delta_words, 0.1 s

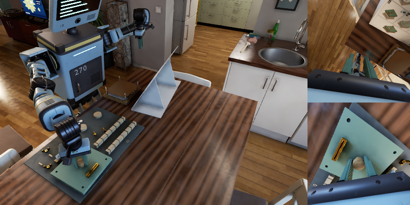R -312 727 494, 0 100 0, -95 0 -30, 31. L -93 564 1337, 0 100 -1, -17 -1 -99, 29. Base. Camera 780, 0 63 78, 100 0 0

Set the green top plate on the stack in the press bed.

R right 3 up 19 away 13 ccw 4 close 6 L right 0 tipaway 0 B500500500
